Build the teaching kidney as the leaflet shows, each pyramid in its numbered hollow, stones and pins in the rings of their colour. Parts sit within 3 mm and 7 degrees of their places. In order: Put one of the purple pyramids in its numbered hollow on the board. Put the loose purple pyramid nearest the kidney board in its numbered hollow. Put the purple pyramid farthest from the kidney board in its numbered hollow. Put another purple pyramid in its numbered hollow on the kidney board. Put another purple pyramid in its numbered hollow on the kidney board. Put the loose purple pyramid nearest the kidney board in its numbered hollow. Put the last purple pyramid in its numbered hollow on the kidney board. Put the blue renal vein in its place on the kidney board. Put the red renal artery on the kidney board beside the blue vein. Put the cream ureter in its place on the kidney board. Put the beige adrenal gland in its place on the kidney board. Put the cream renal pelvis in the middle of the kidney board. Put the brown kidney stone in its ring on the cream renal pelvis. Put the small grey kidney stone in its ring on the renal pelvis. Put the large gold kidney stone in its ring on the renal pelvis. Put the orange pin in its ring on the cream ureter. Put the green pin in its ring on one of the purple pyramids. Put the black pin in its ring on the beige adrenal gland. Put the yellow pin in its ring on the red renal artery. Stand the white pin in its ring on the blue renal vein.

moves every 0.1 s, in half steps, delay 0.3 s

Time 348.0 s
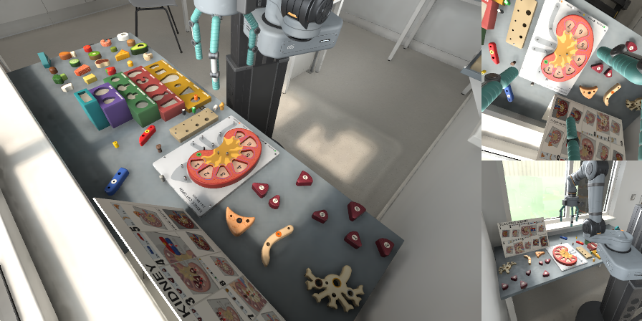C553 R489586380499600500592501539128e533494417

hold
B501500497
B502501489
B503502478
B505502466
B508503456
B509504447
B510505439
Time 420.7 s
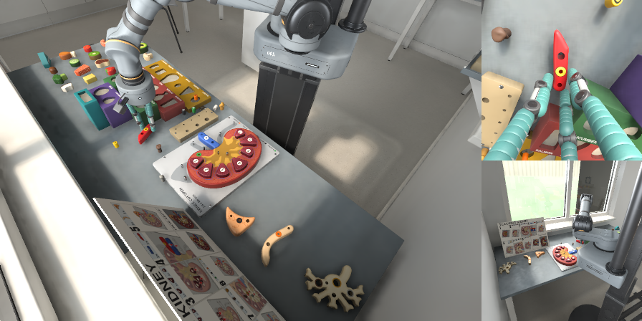C553 R422658406493600506409497459027e471544404

R570490466498432496500
R572498466497428494500
R572500469498428493500
R570500469500430494500
R571500468500430494500e538490486
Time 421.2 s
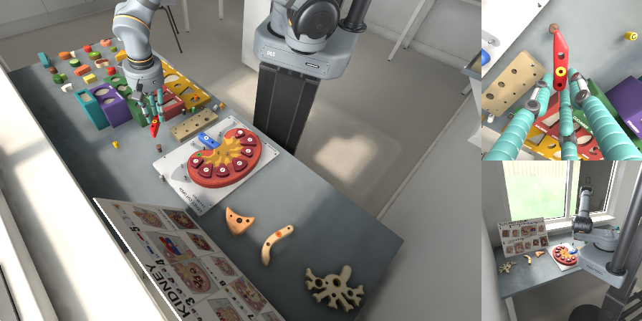C553 R434645401493600502433497426027e482530403

R572502469500430494500
R571504471501432496500
R564508472503436494500
R543516480501456496500
R521524489500478497500
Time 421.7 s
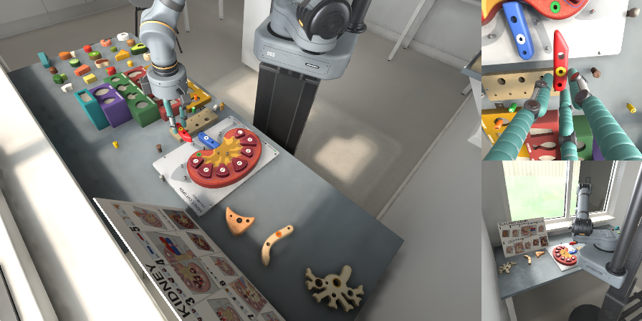C553 R454645392497600499493499400027e492525399

R507518498
hold
hold
hold
R500508500497502506500
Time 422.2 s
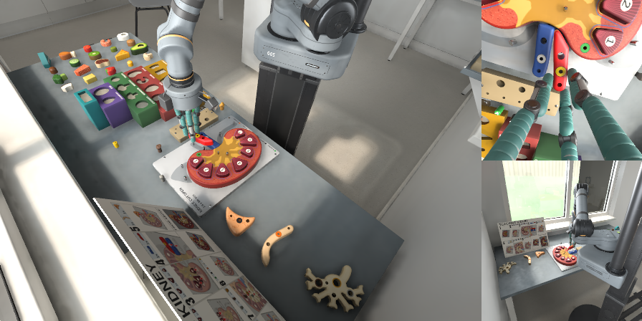C553 R464650388500600500527500404027e495526395

R499516501495504512500
R500518503495504514500
R500518503495502512500
R499518501
R500518500
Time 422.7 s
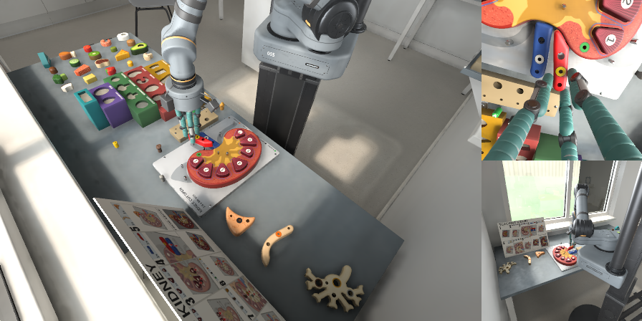C553 R463651388496600498526499403027e496527396

R499516499
R500516500
R500516500
R500514500
R500508500
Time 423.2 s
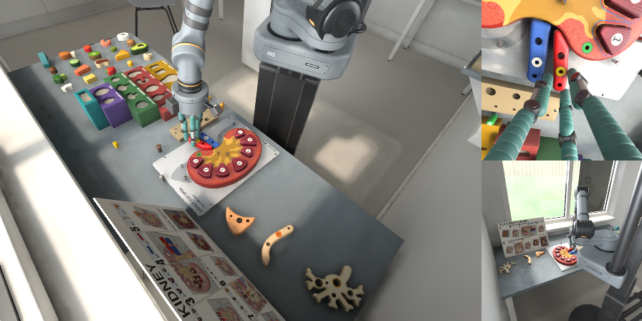C553 R463656388491600496525498403027e496530397

hold
hold
R499500499500500500510
R499500499500500500504
hold
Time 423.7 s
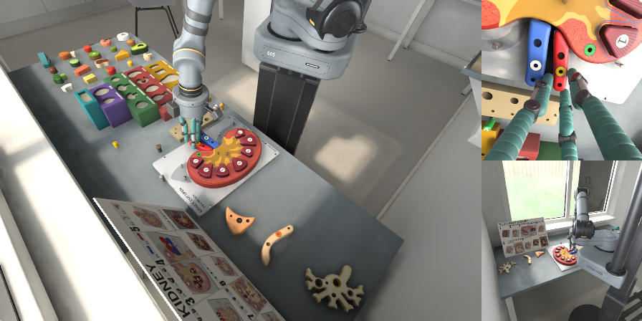C553 R463659388491600496525498403027e495532397

R500498500
R500482500
R503462497
R514444485
R530436468501498499519
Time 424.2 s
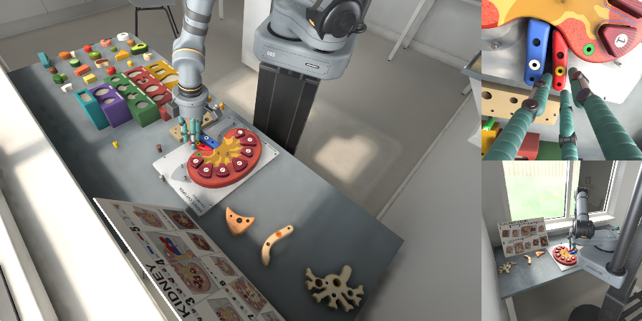C553 R463658388491600496525498403031e495532397

R552456444501494499500
R568482427503492497500
R578498417503490497500
R578500414501490496500
R578500414501490496500e558508450
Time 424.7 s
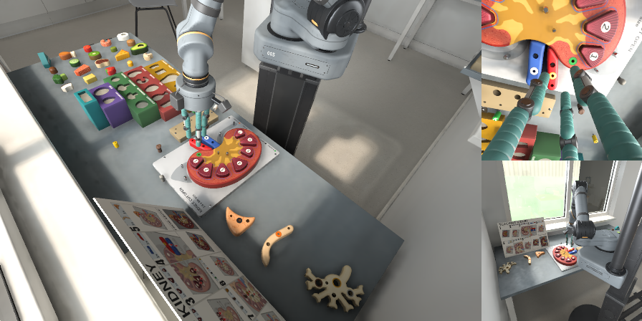C553 R471645379492600496527498404043e504521394

R576500415501492496500
R579500415500492497500
R578500417500490497500
R576500415500490497500
R576500415501490496500
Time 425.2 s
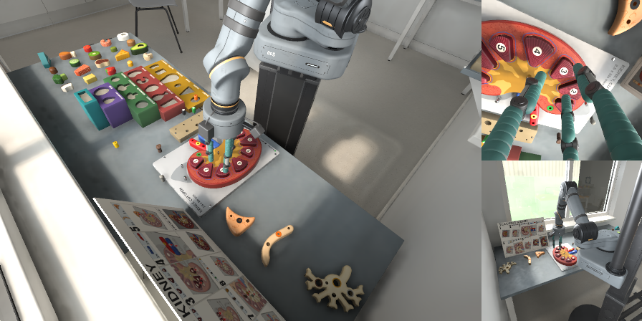C553 R492645356495600497535499406050e519522380

R578500414501490496500
R578500414500492497500
R576500415500492497500
R578502417501490496500
R568512424501492496500
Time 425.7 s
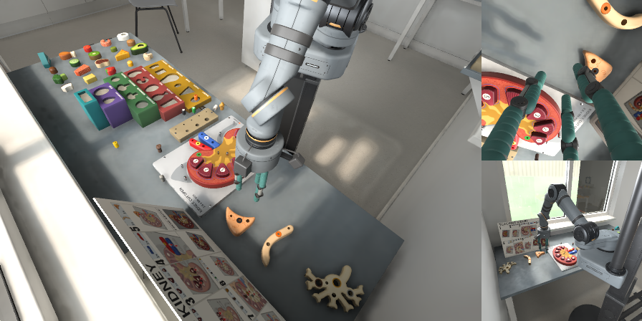C553 R512645333498600499543500410051e533525367

R554524436500494497500
R533532462499496499500
R512532484
R501520496
hold
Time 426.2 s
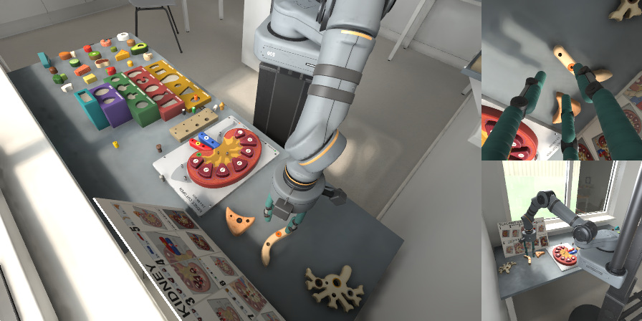C553 R530649313500600501550501413051e544533354

hold
hold
R497516497
R496530496
R496538496
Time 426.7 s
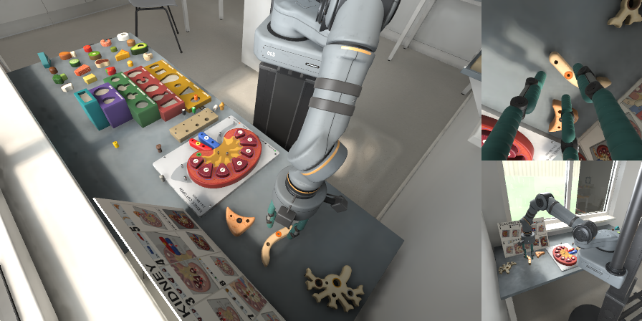C553 R531652312500600500550500413051e544537352

R498538496
R500536497e501534496
R500528500e501526499
R501516501
R500504500
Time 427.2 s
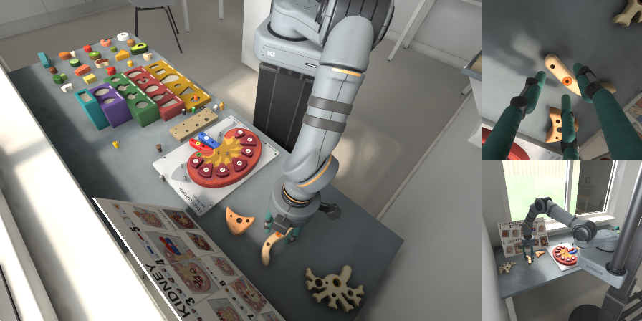C553 R531661311500600500550500413050e543543350

hold
R500500500500500500471
R500500500
hold
hold
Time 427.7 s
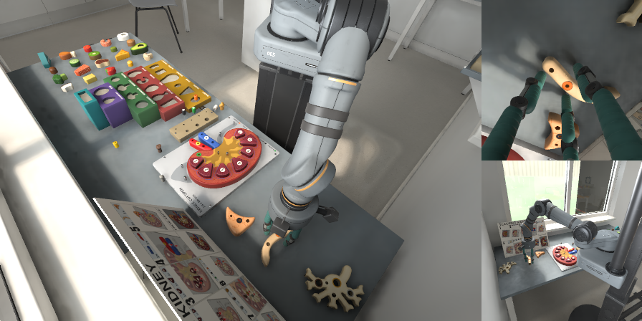C553 R531663311500600500550500413050e543546350

hold
hold
hold
hold
R500498500
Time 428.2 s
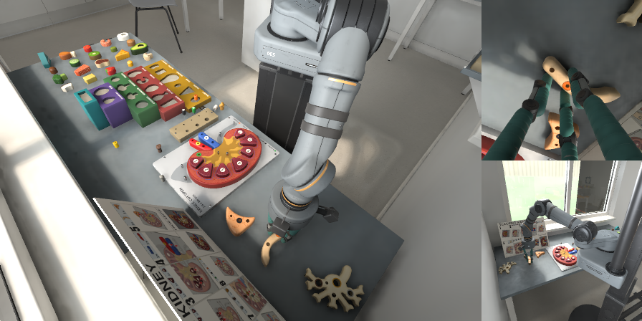C553 R531663311500600500550500413030e543546350

R500482500
R499462501
R496434507500498500500
R494414519
R481430550500496500500
R468462582501494499500
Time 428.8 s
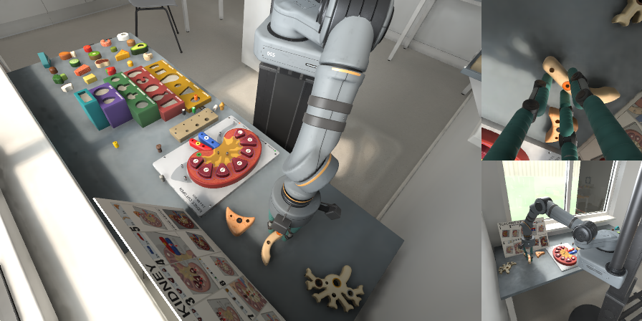C553 R530658312500600500550500413030e543543351

R461486600501494499500
R458496603503494500500
R459500606503494500500
R459500606503492500500
R459500606501492501500
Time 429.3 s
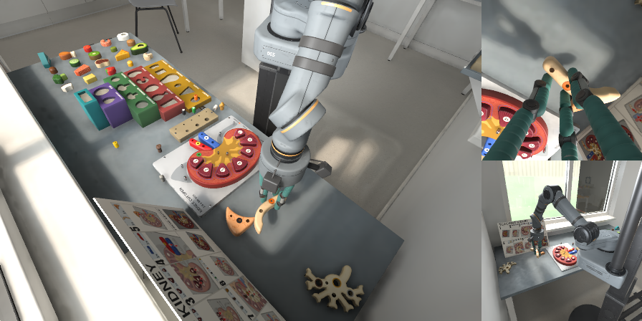C553 R523645330500600499554499416030e541526363

R459500606501492501500e467484554
R459500606503492500500e462484555
R459500606503494500500e458484554
R457502605503494500500e457486555
R457502605501492501500e454492558
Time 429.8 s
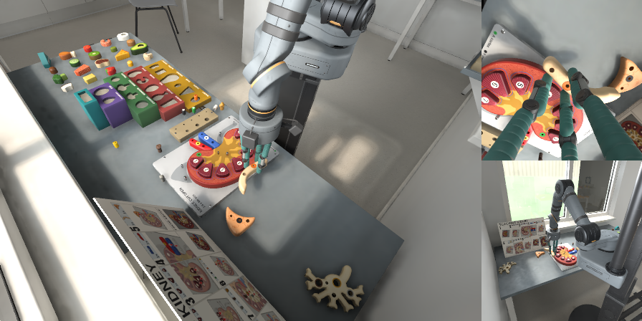C553 R512645358500600499560499420030e532519377

R458500603501492501500e455494560
R457500605501494501500e453494563
R456502604501494499500e456496568
R457502602501492499500
R464512592503494500500
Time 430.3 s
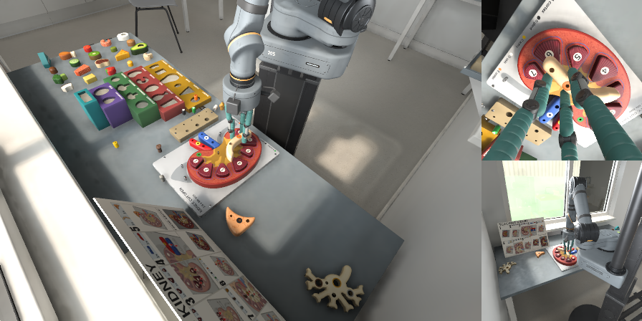C553 R501645386500600499565499424030e520515393

R469526575501496501500
R479534546
R489532520501498501500
R497520506
hold
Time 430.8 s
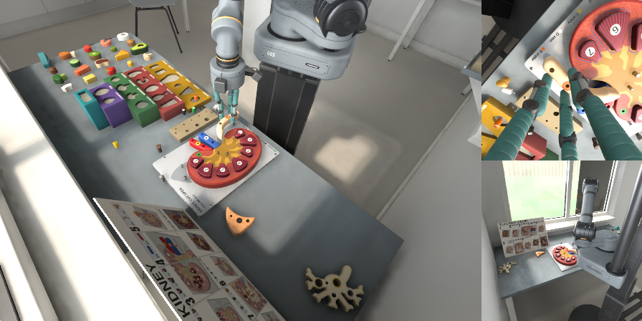C553 R492649410500600499569499427030e508517410

hold
hold
R501508501
R503516500501500501500
R503518500
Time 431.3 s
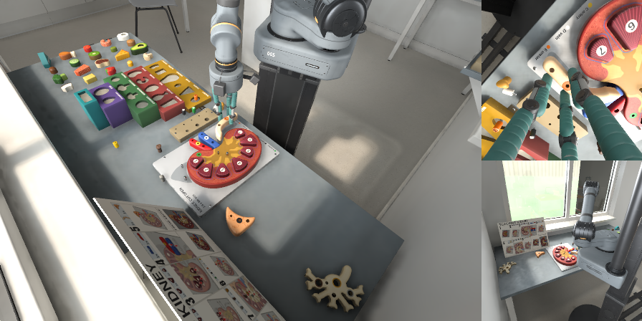C553 R491652411500600500569500428030e505521412

R501518499
R500518500
R500518500
R500518500
R499516501
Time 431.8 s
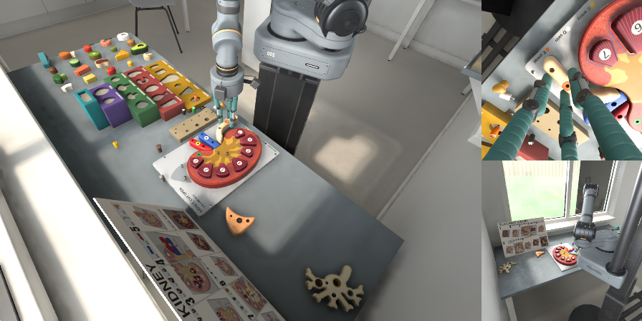C553 R492657411499600500569501428030e503524411

R499508501500498500500
hold
hold
R499502501500500500511
R497502503
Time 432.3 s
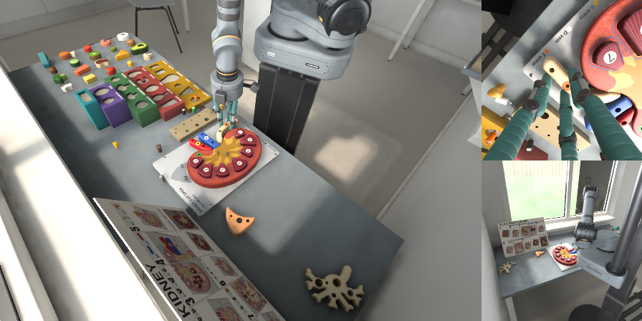C553 R492660411499600500570501428030e503528411

hold
R499496501
R500482500e499482499
R500464497e501462496
R499442486500496500500e505442486
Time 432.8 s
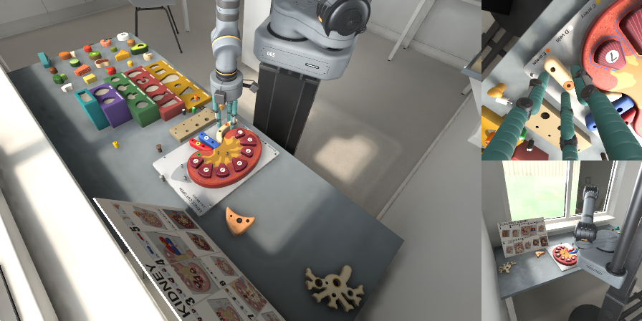C553 R491660412499600500570501428041e502528412

R503430470501492499540e519436471
R506448438501484499540e535460451
R511476406499478499540e542486438
R513492389499474499540e533500427
R513498389500472500540e527506424
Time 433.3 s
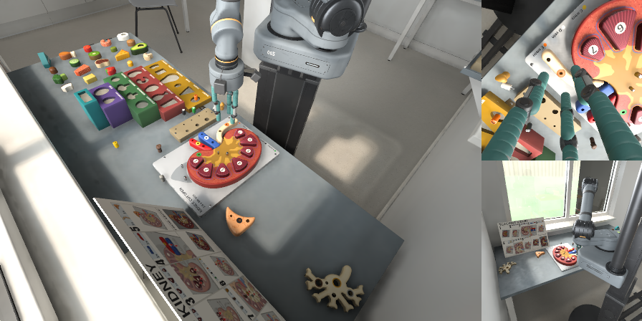C553 R491647407499600501573501431044e505517409

R510500389499472499540
R510502389497474500540
R511502388497474500534
R513502389499472499500
R511500388499472499500
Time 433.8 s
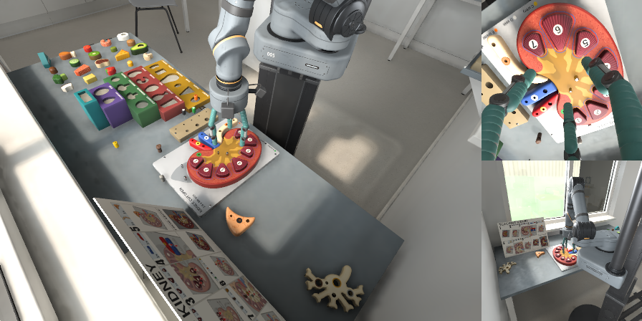C553 R494645378500600501587501451087e514516390

R510500386497472500500
R511502388496474499500
R513502389496474499500
R510502389497472500500
R509504391497474500500
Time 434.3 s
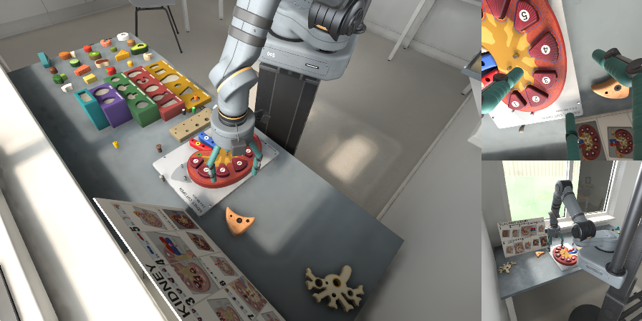C553 R497645349499600501597501474116e520521373

R509518405499478499500
R507534428499482499500
R501540457497488500500
R501536482
R498520496
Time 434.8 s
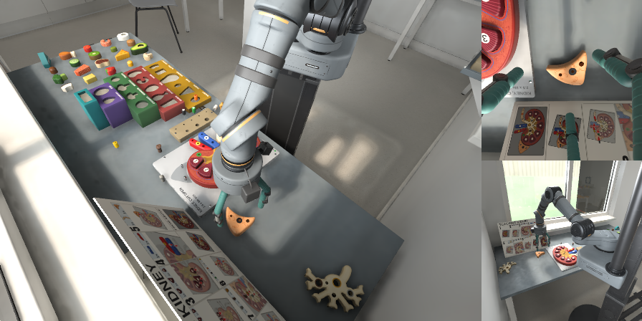C553 R500648321500600502600500496116e522530357

hold
hold
hold
R499518499
R497534497
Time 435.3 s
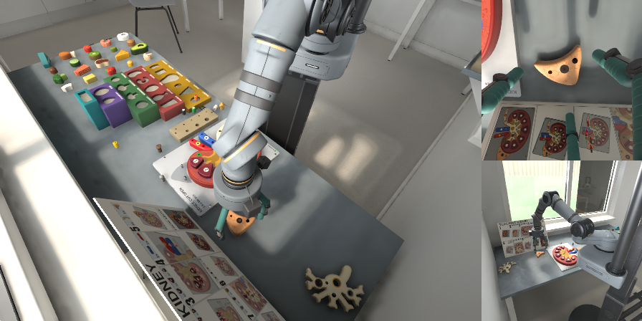C553 R500653318500600500600500500116e521537353

R496542496
R496540496
R499534499
R501528501500500500478e503528497
R500518500e503518500
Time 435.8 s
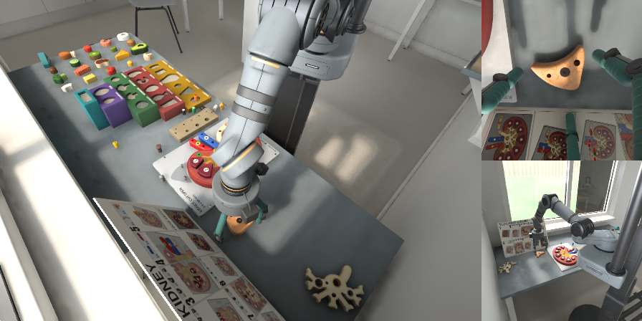C553 R499660317500600500600500500116e520541351

hold
hold
hold
hold
R500496500
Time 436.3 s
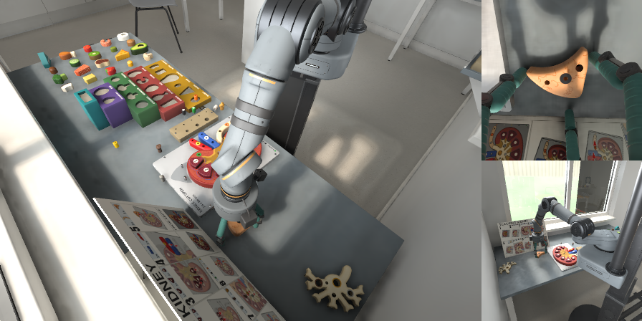C553 R499666317500600500600500500101e519547350

R500484500
R500466500
R497438503
R492418509500504500500
R471422528500518500500
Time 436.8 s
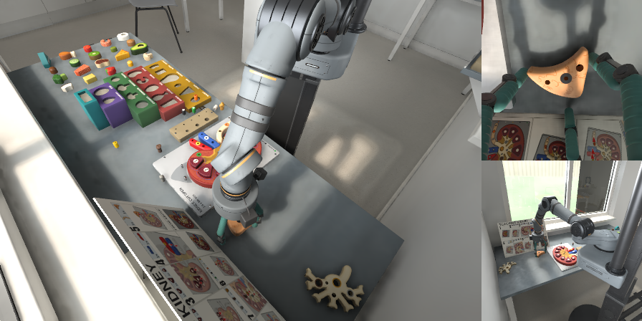C553 R499663317500600500600500500100e519546350

R449442549501532499500
R432468565501540499500
R425490569501544499500
R423500571500546500500
R423500574500548500500
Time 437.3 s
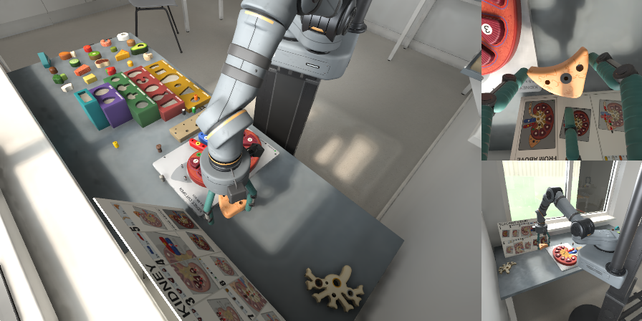C553 R492646324500600500599500484100e518532358

R421500574501546501500
R422500572503546500500e452506540
R422502572503546500500
R428506569501544501500
R440522556500536500500
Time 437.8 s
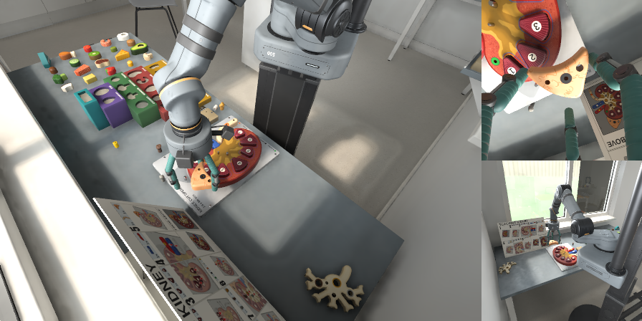C553 R471645344500600500583500444100e504528369

R455538540500526500500
R474542522501514501500
R490532507500506503500
R500518500
hold
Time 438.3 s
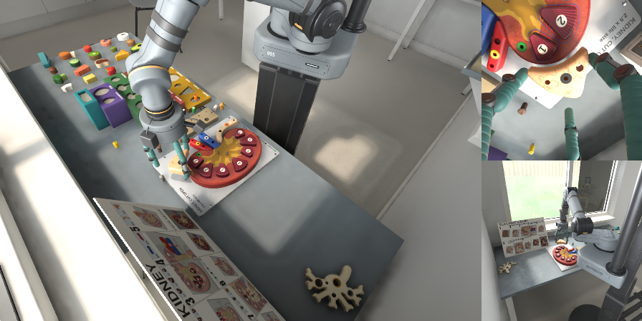C553 R455651359501600500560500420100e491533378

R500500500
hold
hold
R499506501
R497514503500500497500
R497518503
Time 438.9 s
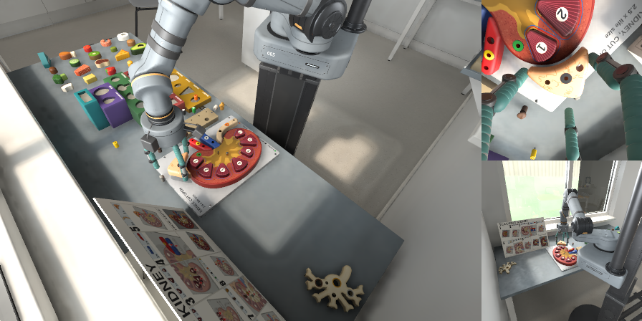C553 R455655359500600500559500419100e489536377

R500518500
R500518500
R500518500
R500518500
R500514500
